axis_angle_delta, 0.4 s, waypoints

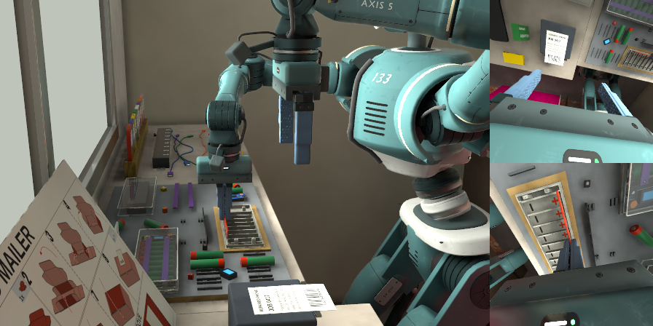R 436 38 53, 0 0 -100, 100 0 0, 1. L 360 381 285, 0 0 -100, 0 -100 0, 110. Base. Camera 517 1170 485, -10 -96 -27, -99 11 0

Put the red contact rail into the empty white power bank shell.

right position: 0.0 0.0 -1.4; gripper: 0.0
left position: 0.0 0.0 0.0
